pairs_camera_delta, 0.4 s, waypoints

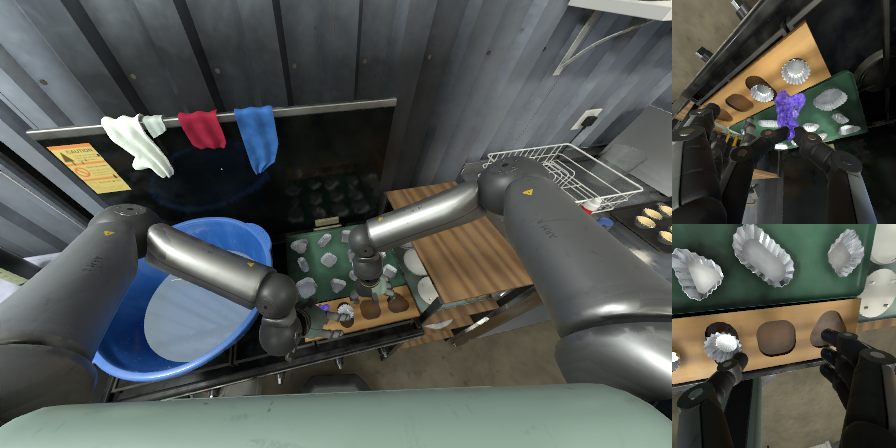R 118 239 735, 17 60 78, 96 -27 -1, 85, tips 0 -52 145, 23 50 147, 0 51 147, -23 51 147. L -48 249 637, 23 21 95, -88 -37 30, 0, tips 0 17 145, 23 -78 145, 0 1 146, -23 -77 145. Base. Head -2 50. Camera 1520, 0 -64 -77

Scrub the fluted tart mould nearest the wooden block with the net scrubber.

R: position x=+0 y=+0 z=+0 grip=+1 thumb thumb_x=+0 thumb_y=+0 thumb_z=+0 index index_x=+0 index_y=+0 index_z=+0 middle middle_x=+0 middle_y=+1 middle_z=+0 ring ring_x=+0 ring_y=+0 ring_z=+0 | L: position x=+0 y=+0 z=+0 thumb thumb_x=+0 thumb_y=-14 thumb_z=-6 index index_x=+0 index_y=+0 index_z=+0 middle middle_x=+0 middle_y=+19 middle_z=-11 ring ring_x=+0 ring_y=+0 ring_z=+0 | base forward=+0 left=+0 turn_left=+0.0
